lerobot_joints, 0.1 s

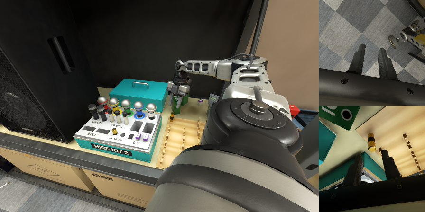R joints 90 94 -103 73 -72 83 -110, 305 -589 941, 1 26 -97, -100 7 0, 36. L joints 91 115 -81 127 -76 86 -31, 262 421 1051, 19 -18 -97, -69 -73 0, 26. Torso joints 453. Base. Head -58 37. Camera 86 -74 1341, 42 -68 -60, -85 -53 0
{"right_j1.pos": 90.4, "right_j2.pos": 94.2, "right_j3.pos": -103.3, "right_j4.pos": 73.0, "right_j5.pos": -72.0, "right_j6.pos": 82.7, "right_j7.pos": -110.2, "right_grip.pos": 33, "left_j1.pos": 91.4, "left_j2.pos": 115.1, "left_j3.pos": -80.8, "left_j4.pos": 127.3, "left_j5.pos": -76.5, "left_j6.pos": 85.8, "left_j7.pos": -30.6, "left_grip.pos": 23, "t1.pos": 453.4, "forward.pos": 0.0, "left.pos": 0.0, "turn_left.pos": 0.0, "pan.pos": -58.3, "tilt.pos": 36.5}

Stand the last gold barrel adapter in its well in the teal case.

{"right_j1.pos": 89.8, "right_j2.pos": 94.0, "right_j3.pos": -103.8, "right_j4.pos": 73.2, "right_j5.pos": -71.6, "right_j6.pos": 81.6, "right_j7.pos": -110.3, "right_grip.pos": 33, "left_j1.pos": 91.3, "left_j2.pos": 115.1, "left_j3.pos": -80.8, "left_j4.pos": 127.3, "left_j5.pos": -76.4, "left_j6.pos": 85.8, "left_j7.pos": -30.6, "left_grip.pos": 23, "t1.pos": 453.4, "forward.pos": 0.0, "left.pos": 0.0, "turn_left.pos": 0.0, "pan.pos": -58.1, "tilt.pos": 36.5}
